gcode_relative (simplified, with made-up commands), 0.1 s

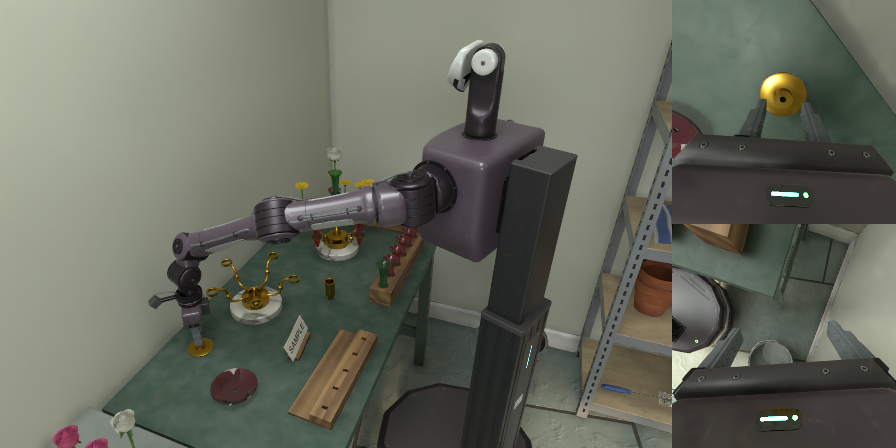R 379 -534 90, 26 27 -93, 71 -71 0, 110. L 517 573 47, 0 0 -100, 87 -50 0, 44. Base. Camera -479 995 984, 62 -60 -51, -71 -71 -3

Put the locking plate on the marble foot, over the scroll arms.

T2 G91 G1 X-0.3 Y0.1 Z-4.1
